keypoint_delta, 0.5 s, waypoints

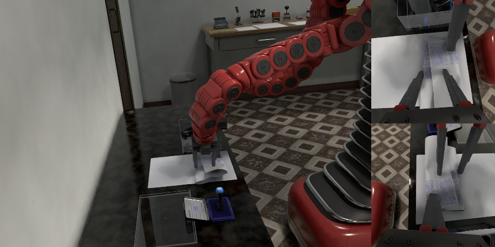R 67 579 1102, -6 82 -57, -99 0 11, 0. L 16 570 1025, -3 92 40, 100 1 6, 50. Camera 1075, -3 37 93, 100 9 0

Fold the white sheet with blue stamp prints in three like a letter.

R501503500500500500500500500 L506472469
